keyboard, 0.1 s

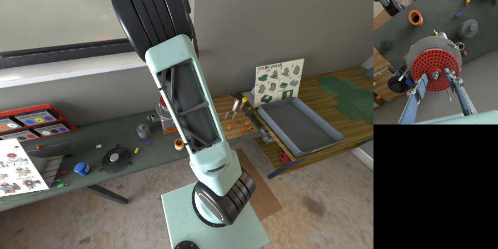R -87 513 601, -1 98 18, -100 0 -4, 53. Base. Camera 1539, 0 79 61, 100 0 0

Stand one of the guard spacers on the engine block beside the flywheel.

> r13 x12
